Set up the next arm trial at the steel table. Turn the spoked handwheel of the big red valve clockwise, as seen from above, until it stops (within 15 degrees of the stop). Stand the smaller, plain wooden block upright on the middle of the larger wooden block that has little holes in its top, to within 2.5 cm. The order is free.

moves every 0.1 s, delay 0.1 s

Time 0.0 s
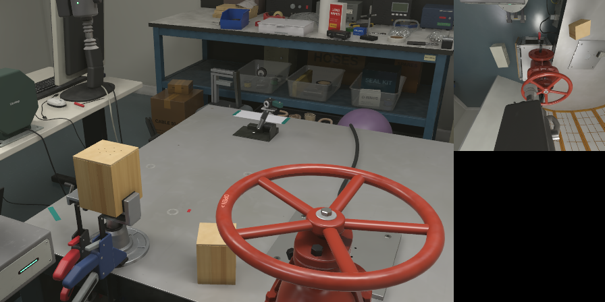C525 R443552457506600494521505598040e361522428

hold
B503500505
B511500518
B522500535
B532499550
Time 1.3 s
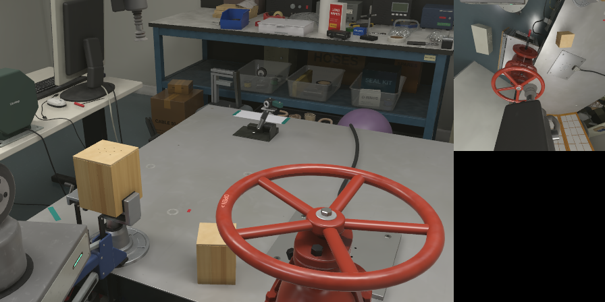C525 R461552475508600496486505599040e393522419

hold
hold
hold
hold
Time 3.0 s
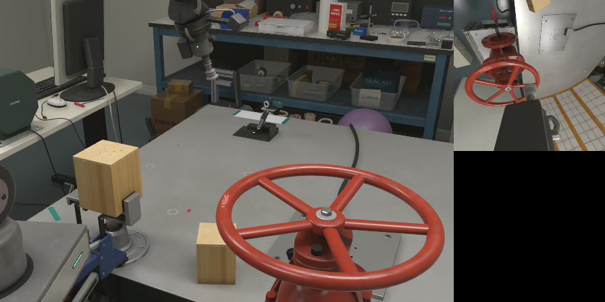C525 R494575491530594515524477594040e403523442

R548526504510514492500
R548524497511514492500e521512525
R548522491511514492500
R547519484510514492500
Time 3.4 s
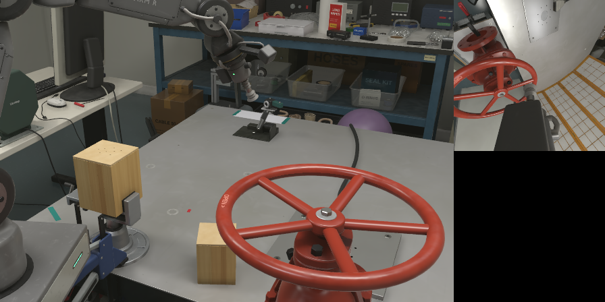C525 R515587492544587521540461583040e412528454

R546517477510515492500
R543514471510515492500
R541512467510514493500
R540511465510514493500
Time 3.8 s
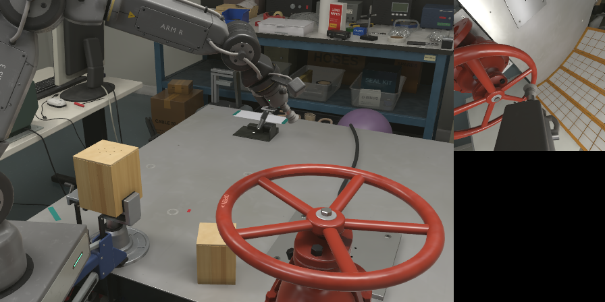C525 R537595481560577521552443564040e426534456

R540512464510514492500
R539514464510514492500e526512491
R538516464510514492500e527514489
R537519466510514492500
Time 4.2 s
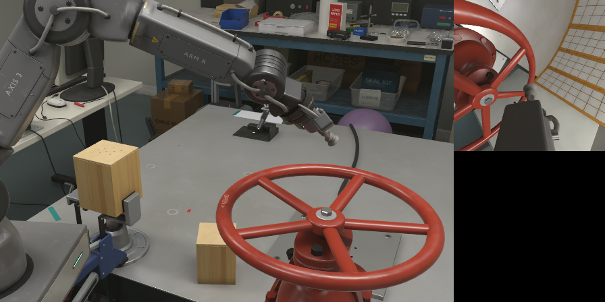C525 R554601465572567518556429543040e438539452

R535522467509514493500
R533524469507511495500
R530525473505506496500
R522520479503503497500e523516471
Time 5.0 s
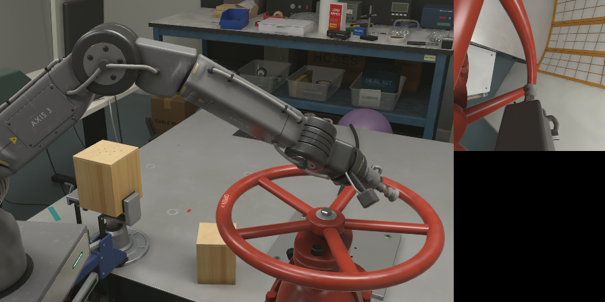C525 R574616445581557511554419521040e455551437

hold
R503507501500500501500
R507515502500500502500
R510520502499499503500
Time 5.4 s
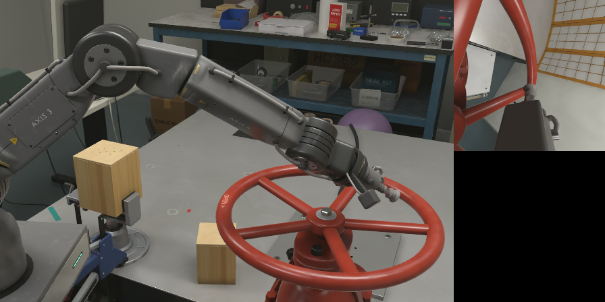C525 R575618446581558511555419521040e457554438

R510521500
R507519494500500501500
R504514488
R502508486
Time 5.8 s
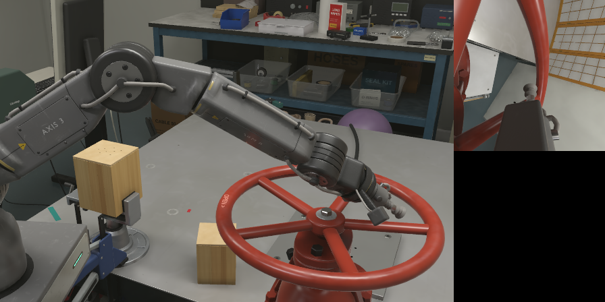C525 R579627444579560511557421522040e461560436

R501504484
R499501482500501500500
R496501479500503501500
R491502469499504501500
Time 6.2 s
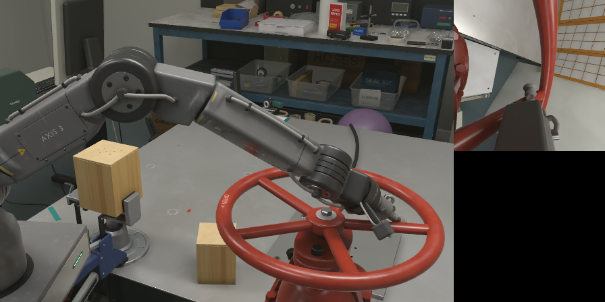C525 R579628440579560512557421522040e461560433

R486503459499505500500
R480504455500506501500
R475504458500505502500
R472505465500504503500
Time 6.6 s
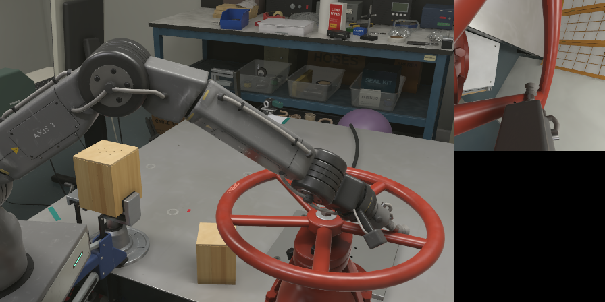C525 R574627429579561505559422518040e458555428

R469505469500505503500
R466505473500504502500
R463505478501503502500
R460506483501503503500e478483478
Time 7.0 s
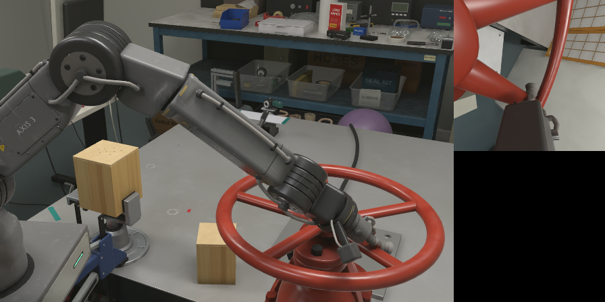C525 R563627418577563500563424515040e451548419

R459506489500502503500
R458506495501502503500
R457506500501502503500
R457506506501502502500
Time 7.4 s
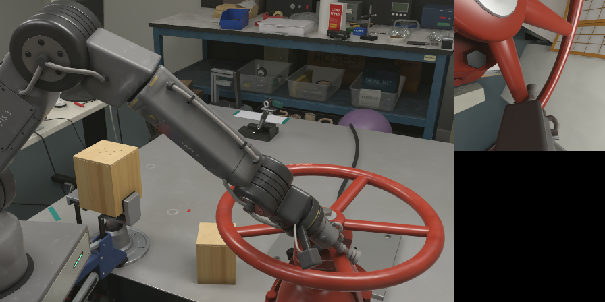C525 R546627414575566496566426511040e440538415

R458506512501501502500
R460506518500499503500
R462506524
R466506529501497502500
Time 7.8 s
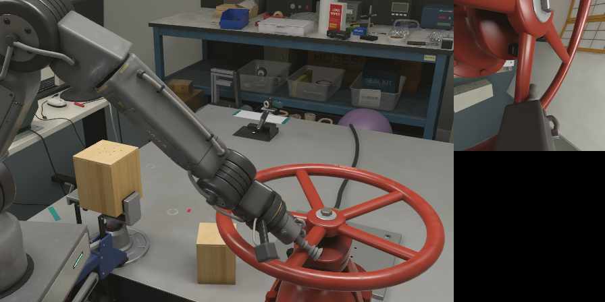C525 R533627418573568494568428510040e433534416

R469506534501496503500
R473506539e490494511
R477506543500497502500
R483505546500498502500
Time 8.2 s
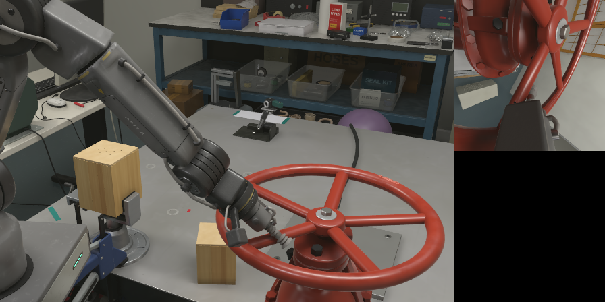C525 R523628428571570497570429511040e427530420

R490504549
R497501550500500501500
R501500545
R502501538500500500500
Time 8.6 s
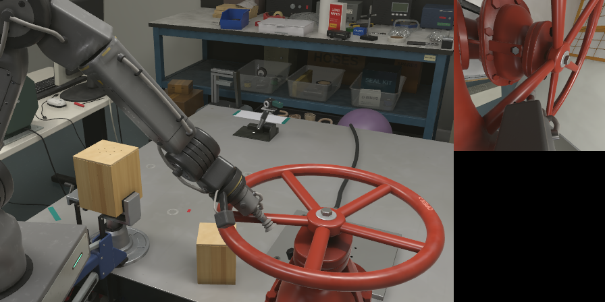C525 R519629444570571496572431510040e428530430

R503501530
R502501520
R500501514
hold
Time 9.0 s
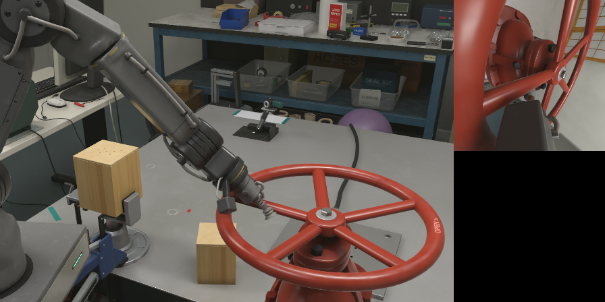C525 R521629450570571495571430509040e429531432

hold
hold
Re499500511
Re497500518
Re496500520
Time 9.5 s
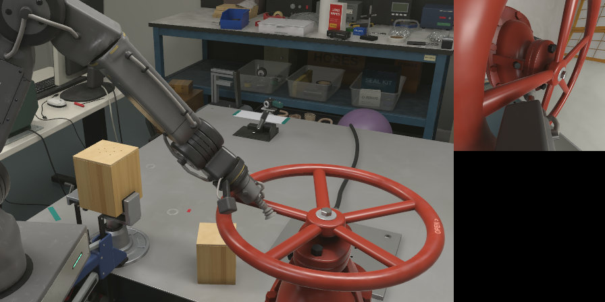C525 R521629450570571495571431509040e429530434

Re496500520
Re496501519
Re496502519
Re496502519
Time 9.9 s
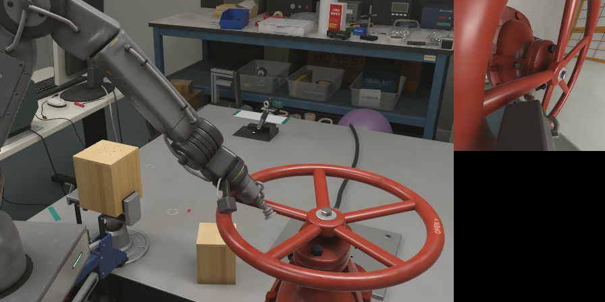C525 R521629450570571495571431509040e426530443

Re496502518
R500501511e496503517
Re497503516
hold
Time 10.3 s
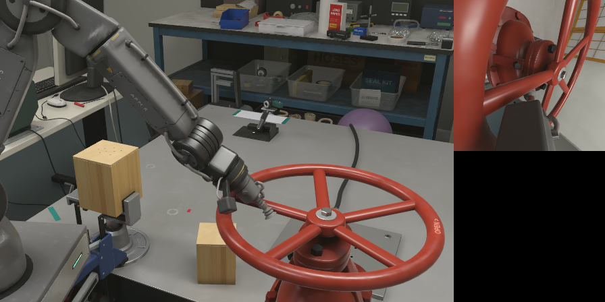C525 R521629450570571495571431509040e425531447

Re497502513
R501501513500499501500
R502501515500500501500
R503501517
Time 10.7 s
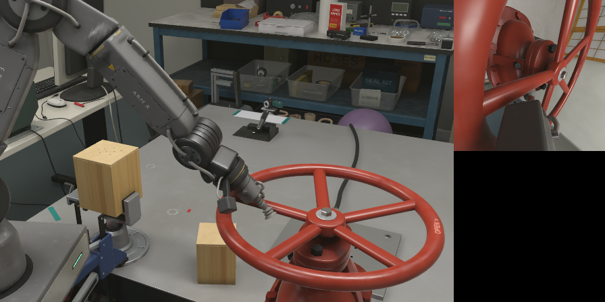C525 R521629451569572494572431508040e424532453

R504501519
R504500519500499500500
R504500518
R504500517500500500500
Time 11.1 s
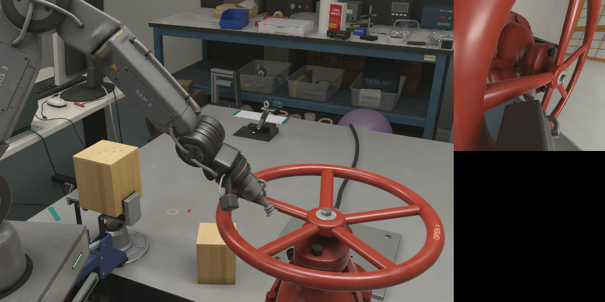C525 R522629453569572494572431508040e424533456

R505501517
R505500517
R505500517500500500500
R506500517
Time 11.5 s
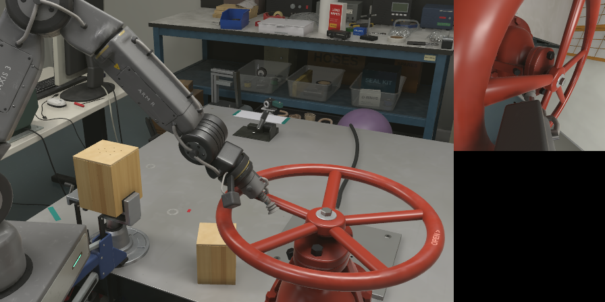C525 R523629455569572493572431507040e424534460

R500501502500500500500
R500500502
hold
hold
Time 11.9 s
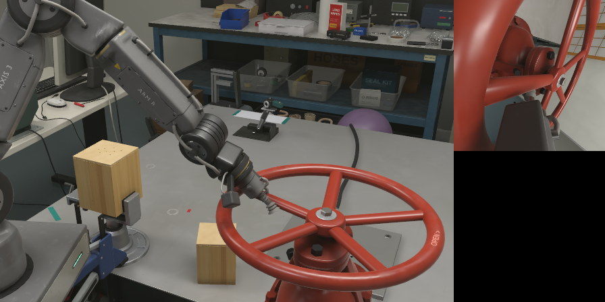C525 R523629455569572493572431506040e424535460

hold
hold
R497493502
R492483502
R485471503
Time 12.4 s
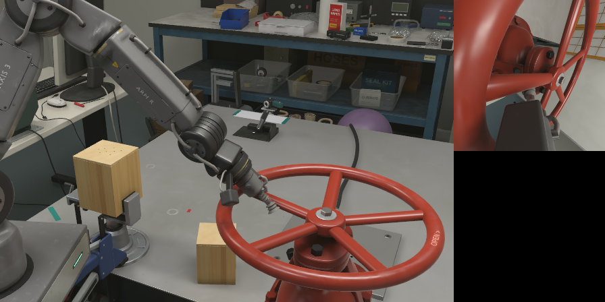C525 R521626455569572493572431506040e420534462

R478465505
R475471519
R474481534
R475491544
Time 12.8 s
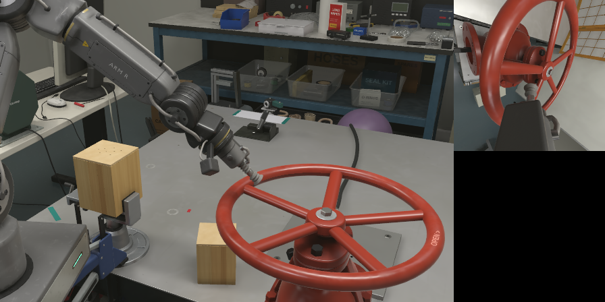C525 R511614464569572493572431506040e401534473

R477499547500500501500e463526540
R481508547500499504500
R484516547500497507500
R486522545500497509500
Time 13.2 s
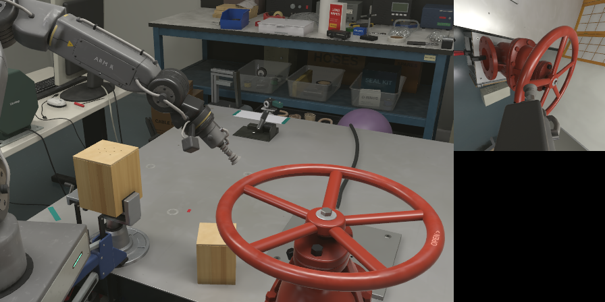C525 R503615482566575494575434507040e391543485

R488527543500497510500
R491531542500496511500e507520518
R493533540500496511500
R494535538500497510500
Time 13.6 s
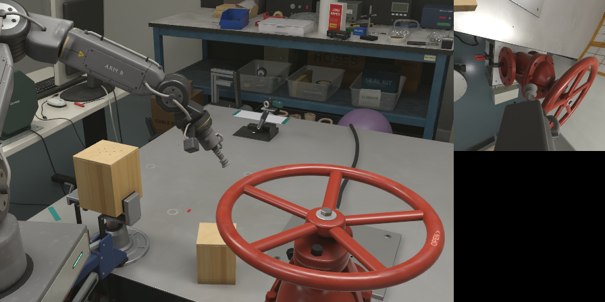C525 R499628501554584497584446511040e391552494

R494536537501497510500
R494537537501496510500e517521513
R495537537501496510500e518525514
R495537537501496510500
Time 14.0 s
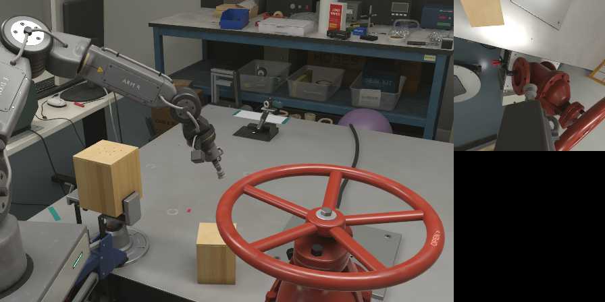C525 R496644518541591499590460515040e397561500

R495537537501497510500
R495536537501497510500
R495537537500496511500e522531508
R495538535500496511500e522535507
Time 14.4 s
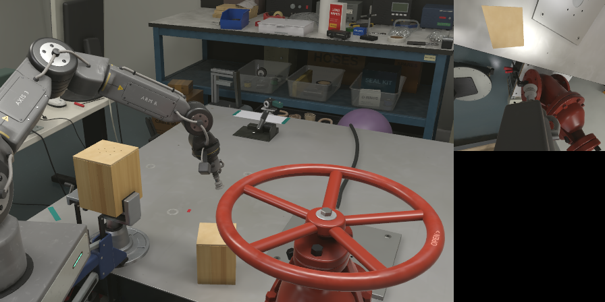C525 R494662536524597501595476520040e409577506

R496540533501496510500e524537505
R496542530501497510500
R497545526501497510500
R498546520501497508500
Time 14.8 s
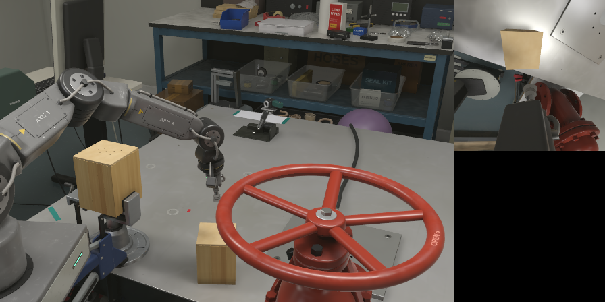C525 R493679548511599502596489524040e417590508

R499543513501498506500
R499533507
R500522503
R500510501
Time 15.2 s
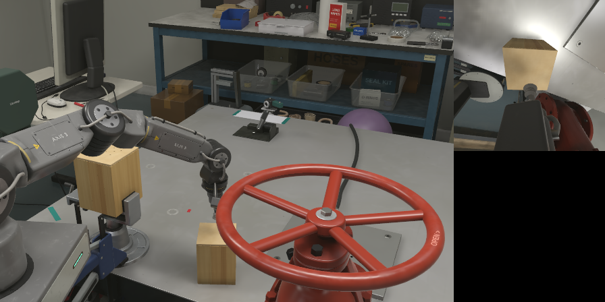C525 R492696553503600503596496527040e428608505

R501504500
hold
hold
R500508499
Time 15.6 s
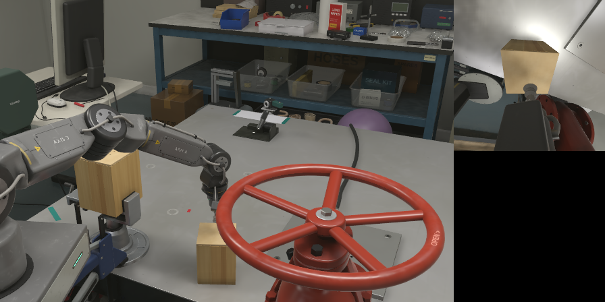C525 R492697553503600504596496527040e428609504

R500517499501500500460
R500520499
R500518500e503517497
R500514500e502517498
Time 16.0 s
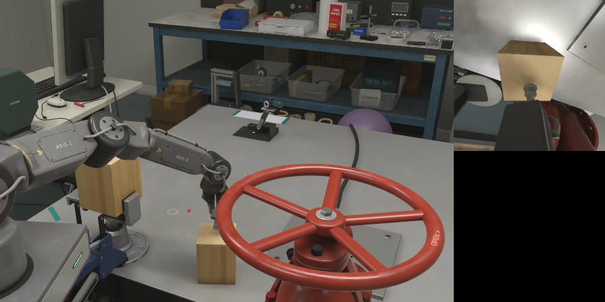C525 R492705553503600504596496527000e430615503

R500510500e502510498
R500507500
R500505500
R500504499
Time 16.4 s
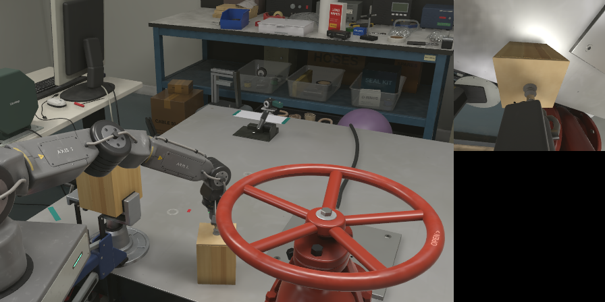C525 R492708553503600504596496527000e430618502

R500504499
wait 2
R500504499
Re507496498
Re512492496
